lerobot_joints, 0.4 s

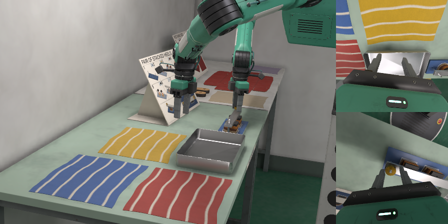R joints 71 31 -127 119 -132 61 -111, 341 -133 78, 1 0 -100, -57 82 -1, 43. L joints 63 66 -100 118 -117 66 -126, 421 334 150, 0 0 -100, -8 -100 0, 61. Torso joints 843. Base. Camera -164 1933 614, 36 -90 -26, -92 -38 6
{"right_j1.pos": 71.3, "right_j2.pos": 31.3, "right_j3.pos": -127.1, "right_j4.pos": 118.6, "right_j5.pos": -132.0, "right_j6.pos": 61.0, "right_j7.pos": -110.7, "right_grip.pos": 39, "left_j1.pos": 63.5, "left_j2.pos": 66.4, "left_j3.pos": -100.1, "left_j4.pos": 117.8, "left_j5.pos": -117.4, "left_j6.pos": 65.5, "left_j7.pos": -126.1, "left_grip.pos": 55, "t1.pos": 842.8, "forward.pos": 0.0, "left.pos": 0.0, "turn_left.pos": 0.0}

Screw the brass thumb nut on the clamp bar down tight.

{"right_j1.pos": 71.4, "right_j2.pos": 31.4, "right_j3.pos": -127.1, "right_j4.pos": 118.6, "right_j5.pos": -131.9, "right_j6.pos": 61.0, "right_j7.pos": -110.9, "right_grip.pos": 34, "left_j1.pos": 63.5, "left_j2.pos": 66.4, "left_j3.pos": -100.0, "left_j4.pos": 117.8, "left_j5.pos": -117.4, "left_j6.pos": 65.5, "left_j7.pos": -126.1, "left_grip.pos": 55, "t1.pos": 842.8, "forward.pos": 0.0, "left.pos": 0.0, "turn_left.pos": 0.0}
